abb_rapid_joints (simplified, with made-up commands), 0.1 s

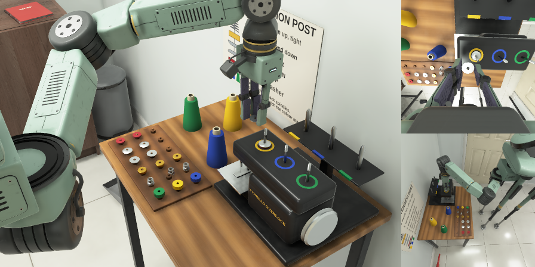R joints -63 109 73 100 68 102 137, 690 73 219, 0 0 -100, 2 -100 0, 25. Torso joints 579. Base. Camera 220 -506 715, 40 70 -59, 85 -52 -3
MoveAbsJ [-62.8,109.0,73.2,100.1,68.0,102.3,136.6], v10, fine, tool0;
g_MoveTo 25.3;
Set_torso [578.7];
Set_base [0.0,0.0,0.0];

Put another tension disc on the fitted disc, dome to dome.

MoveAbsJ [-59.6,109.2,73.9,98.8,68.0,102.1,135.8], v200, fine, tool0;
g_MoveTo 19.5;
Set_base [0.0,0.1,0.0];
